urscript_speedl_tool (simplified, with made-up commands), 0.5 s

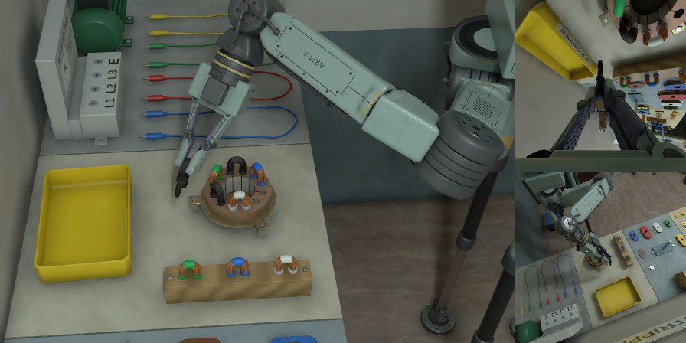R -98 808 822, -42 76 -50, 88 21 -42, 11. Base. Camera 977, 1 71 70, 100 -1 0

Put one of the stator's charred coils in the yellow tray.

speedl(in_tool([-0.095, -0.157, 0.152, 0.30, 0.04, -0.26]), a=5)
rq_move(255)
set_base([0.000, 0.000, 0.000])
